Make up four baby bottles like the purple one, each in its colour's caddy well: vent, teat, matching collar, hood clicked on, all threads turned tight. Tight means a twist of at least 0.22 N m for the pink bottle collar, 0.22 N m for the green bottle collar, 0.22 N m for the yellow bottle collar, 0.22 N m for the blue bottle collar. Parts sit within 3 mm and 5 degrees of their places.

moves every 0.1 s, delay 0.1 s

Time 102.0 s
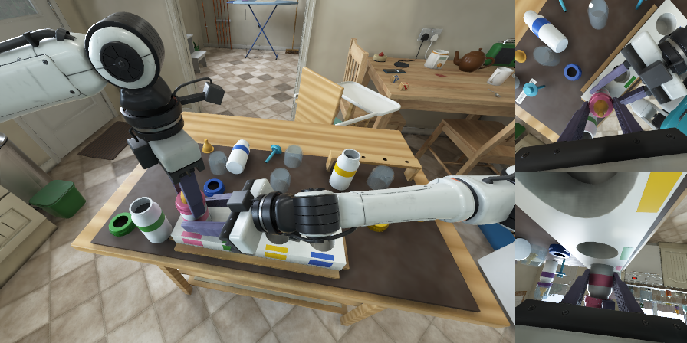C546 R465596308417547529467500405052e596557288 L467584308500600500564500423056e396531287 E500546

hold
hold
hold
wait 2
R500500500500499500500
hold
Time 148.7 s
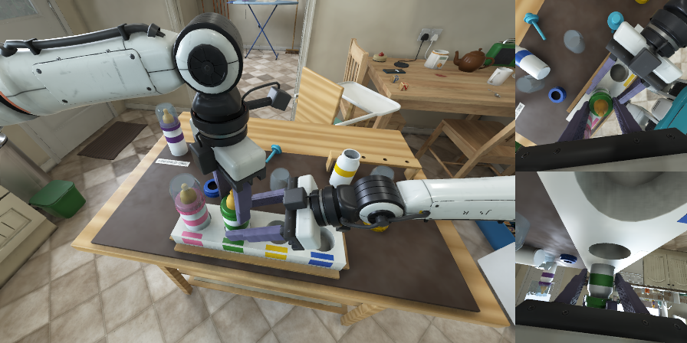C546 R487595305413547516482500402066e616543276 L489583304500600500558500419058e415526296 E500546

R499500498 L500500500
R505497498
R515492497
R526485501503498497500 L501494501500498500500e500493499
R536479506509494490500 L502484502500494500500
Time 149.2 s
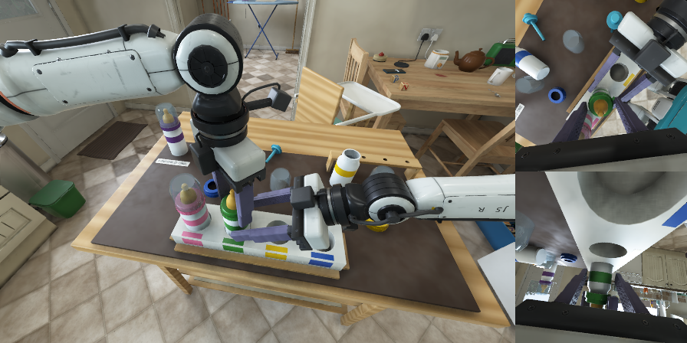C546 R493592304414548515484502401066e620538272 L489583304500600500559500419066e415525296 E500546

R542479513515488483503 L508478510500491500500
R545484523519483477500 L517478524500488500500
R546487530520479475500 L525487534499486500503
R548488533519477474500e492478507 L529503539500485500500
R549489533517475474500 L530516540501485500505
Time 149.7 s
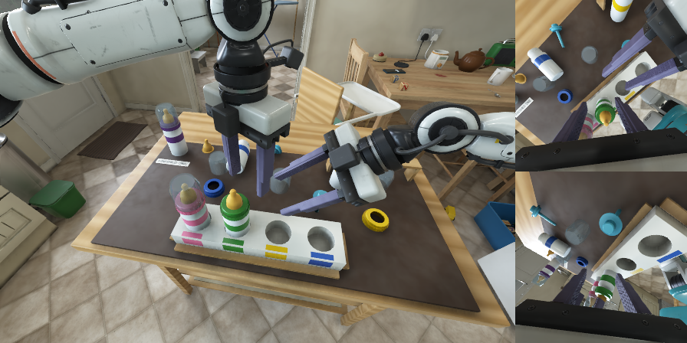C546 R515584314431572511517531407069e624531265 L498575315500600499574499432066e423521298 E500546

R549488533515473474500 L529522539501485500500
R549489533513472474503 L527525537501485500500e536508503
R550489534511471474500 L525526535501485500500
R550489533509470474500 L522523530501486500503
R548491531506469475500 L517518523502488500500
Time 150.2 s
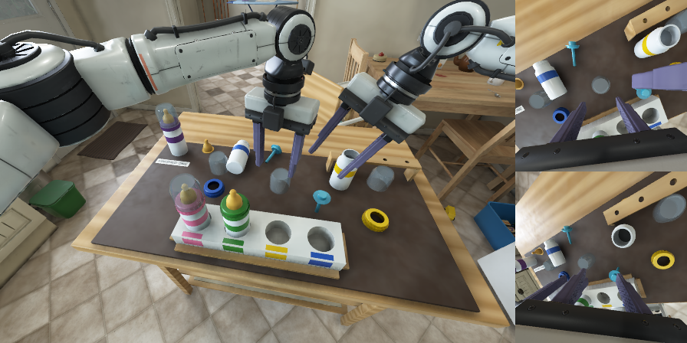C546 R544577333470595504579527445072e614520275 L513588336499600498591500458074e449527300 E500546

R542495527503470477503 L511511515502491499500
R533500521501474480500e476489516 L504506507
R522502513500482485500e482491511 L501502503
R511502506501491491500
L501500500500500500503
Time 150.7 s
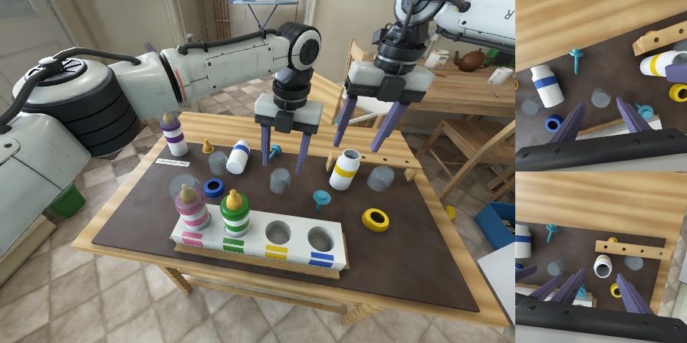C546 R559576342498600499598502481075e605516282 L516591340500600500594500465074e453528299 E500546

R500501501
R500501501500500500500
hold
R500500500
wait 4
L499511501501499500500
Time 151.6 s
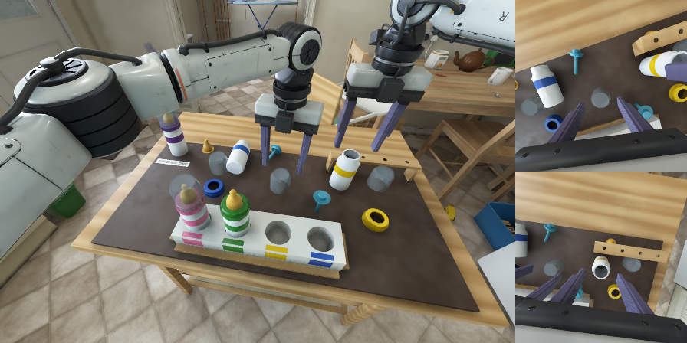C546 R559576342500600500598500482075e604515282 L516591340500600500594500465077e453528299 E500546

L499522501
L499529500500499500500
L500529500
L500524500
L500517500500500500463
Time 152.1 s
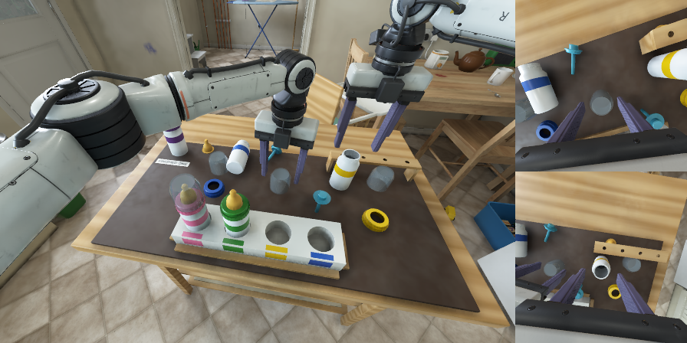C546 R559576342500600500598500482075e604515282 L516602340500600500594500467077e452534300 E500546

L500509500
L500504500
hold
hold
L500500500
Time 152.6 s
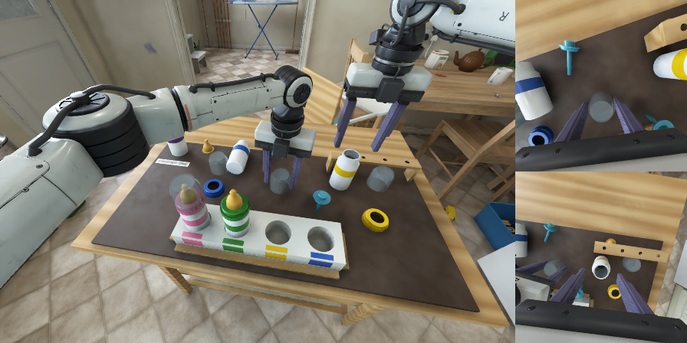C546 R559576342500600500598500482075e604515282 L516607340500600500594500467056e452537300 E500546

hold
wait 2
L499489499500492500500
L498477497500482500500e495484500
L495464493500473500500e491475500
L490455487500468500500e484473500
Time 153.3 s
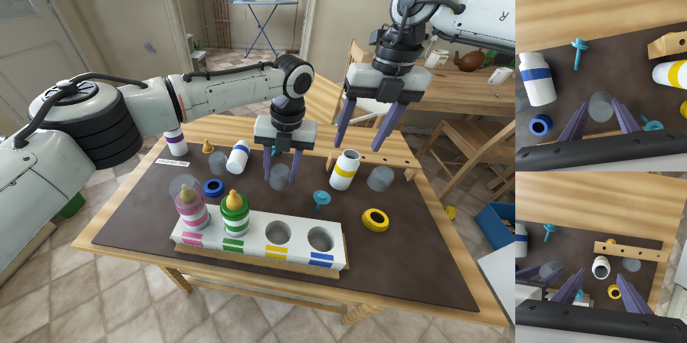C546 R559576342500600500598500482075e604515282 L515598339500600501600500490055e450531300 E500546

L486452482499466500500
L483455477499466500500
L481458474499466501500
L479460472499466501500
L478461470498465500500e474475492
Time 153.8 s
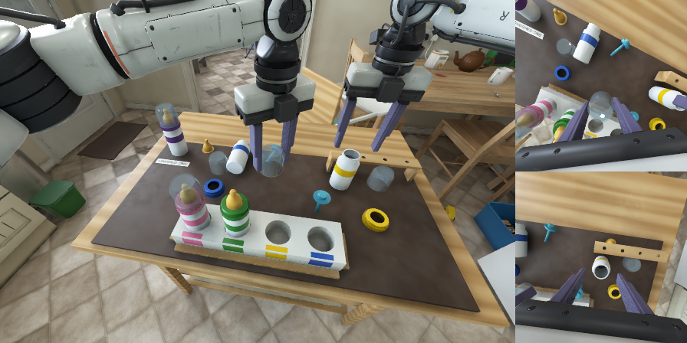C546 R559576342499600500598500482075e604515282 L506573326500600502585499552055e436518299 E500546

L476463468498465500500
L475466466499466500500
L475473465499466501500
L476491467498465501500e473486488
L479510472498466500500
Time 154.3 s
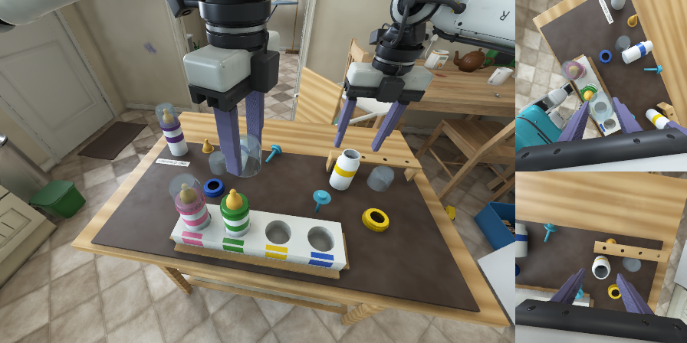C546 R559576342500600500598500482075e604515283 L494558310500600502542499591055e424508294 E500546

L487521483499470500500
L495522493499475500500
L499514498499485500500
L500506499
L500501500500499500500
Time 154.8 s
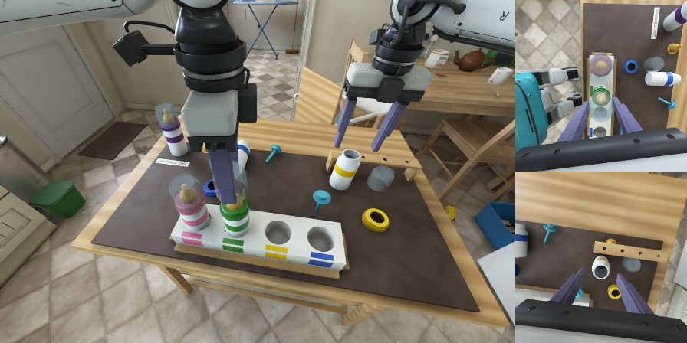C546 R559576342500600500598500482075e604515282 L489567304500600500500500600055e415508291 E500546

hold
hold
hold
hold
R500513500 L501514500
R500527501500499499500 L501527501
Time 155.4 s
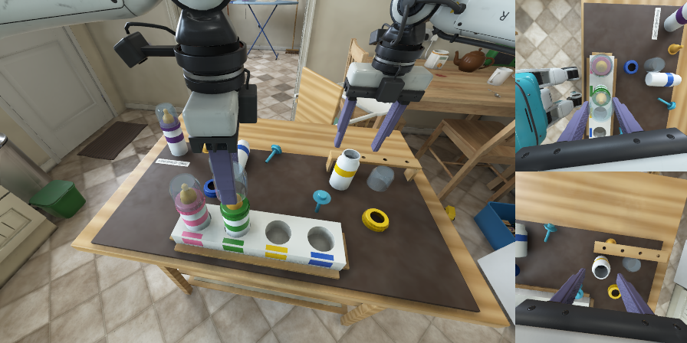C546 R559577342500600500598500482075e604515283 L489568304500600500500500600055e415509291 E500546

R501536501 L500527501
R500537500 L500518501500500499500e497506501
R501530500 L500508500
R500521500500500500465 L500502500
R500512500
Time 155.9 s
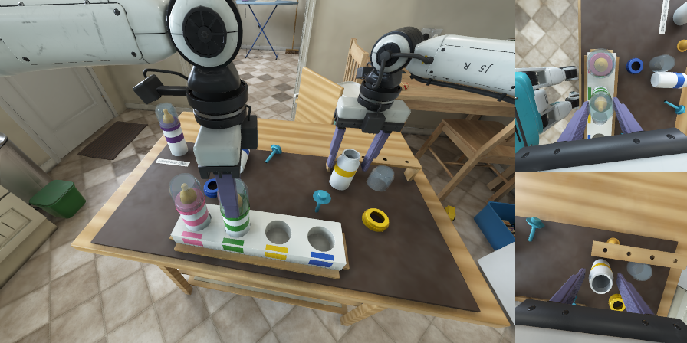C546 R559595343501600500599499483075e605523284 L489578304500600500500500600055e415513293 E500546

R500505500
hold
hold
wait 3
R500500500 L500505500
L500508500
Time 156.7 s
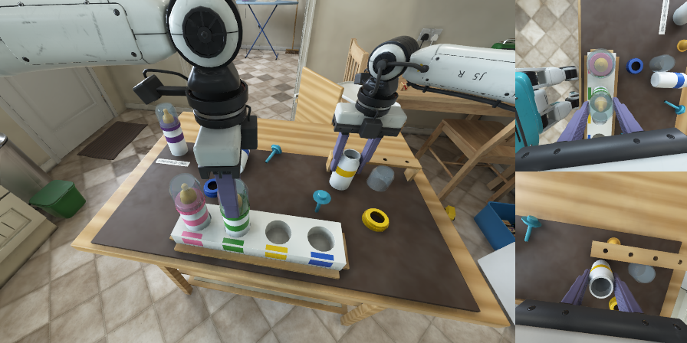C546 R559596343501600500599499483052e605524284 L489578304500600500500500600055e415513293 E500546

L500511500
L499513500
L499513500
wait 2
L500507500
L500502500499500500515
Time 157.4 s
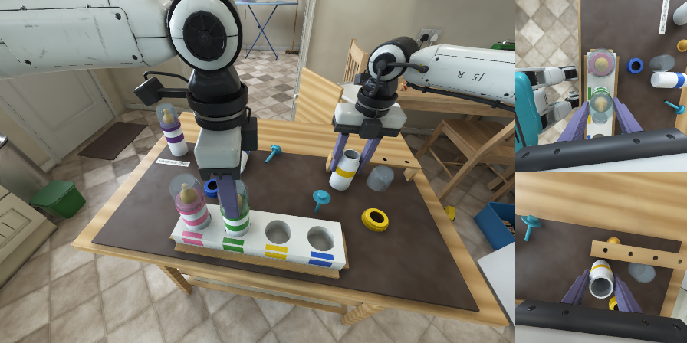C546 R559596343501600500599499483052e605524285 L489578305500600501500499600055e415513293 E500546

L500501499
L500501499
hold
R500498500 L500498500
R500488500 L500489500
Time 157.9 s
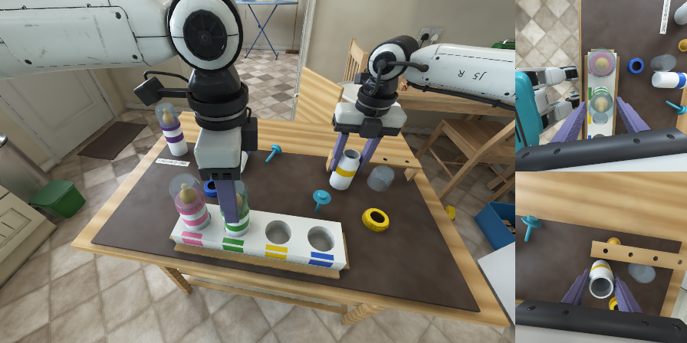C546 R559596343501600500599499483052e605524284 L489578304500600500500500600070e415513293 E500546

R499476499 L500477501500499500500
R494462495e498481496 L499462504501494500500
R488453489e496477496 L496455509502488500496
R479454481500500500500e495477496 L490469524502483500500
R471463474 L484490541503480499492
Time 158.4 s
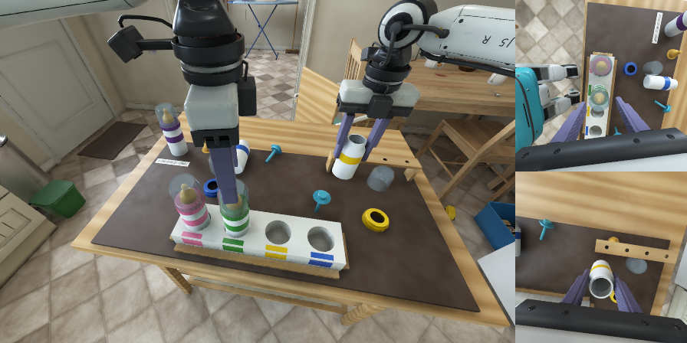C546 R555578339500600500599500483052e604514282 L488561307501600502487498599070e415506290 E500546

R464476468 L480508549503478499500e492505499
R460486464 L480519548503478498496e493509501
R459495462 L481523547503478498500e495512503
R458501462 L481525547504478498497e498513505
R458505463 L481526548504478498500e499514505
